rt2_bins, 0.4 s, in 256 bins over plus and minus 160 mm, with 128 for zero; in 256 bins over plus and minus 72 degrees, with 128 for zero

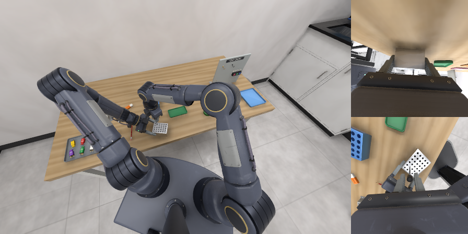R 361 240 141, 0 0 -100, -54 -84 0, 24. L 344 251 31, 14 -74 -65, 98 19 0, 75. Camera 40 22 738, 52 15 -84, 28 -96 0

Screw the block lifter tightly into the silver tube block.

0 128 128 128 128 129 208 200 128 128 128 128 128 128 104
